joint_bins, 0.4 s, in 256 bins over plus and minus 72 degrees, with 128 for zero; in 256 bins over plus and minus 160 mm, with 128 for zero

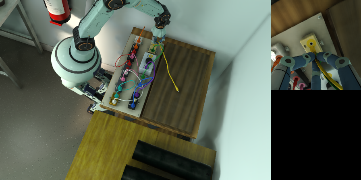R joints -32 12 109 -11 50 94, 367 220 888, 2 -3 -100, 56 -82 4, 4, tips 0 -10 147, 9 6 147, -8 5 147. Torso joints 156. Base. Camera 441 -784 2196, -7 43 -90, 95 31 8

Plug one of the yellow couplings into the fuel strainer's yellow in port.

128 128 128 128 128 128 0 128 129 128 128 128 128 128 128 128 128 128 128 128
